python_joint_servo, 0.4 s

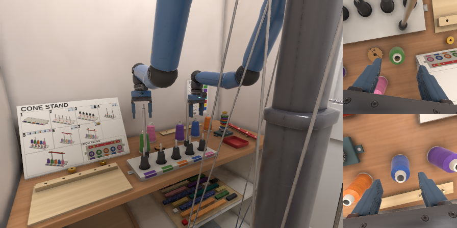R joints -3 12 80 0 -93 4, 512 -192 141, -1 0 -100, 2 100 0, 68. L joints -9 18 79 -3 -111 -12, 492 165 188, -23 9 -97, 34 94 0, 68. Torso joints 831. Base. Camera -324 498 424, 82 -51 -25, -52 -85 0
right.servo_j([-0.054, 0.216, 1.399, 0.004, -1.621, 0.070])
right.gripper.move(0.068)
left.servo_j([-0.149, 0.315, 1.383, -0.055, -1.940, -0.208])
left.gripper.move(0.068)
torso.move(0.831)
base.move(0.000, 0.000, 0.000)

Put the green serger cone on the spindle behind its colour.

right.servo_j([-0.053, 0.220, 1.378, 0.005, -1.601, 0.049])
left.servo_j([-0.128, 0.141, 1.495, 0.004, -1.645, 0.125])
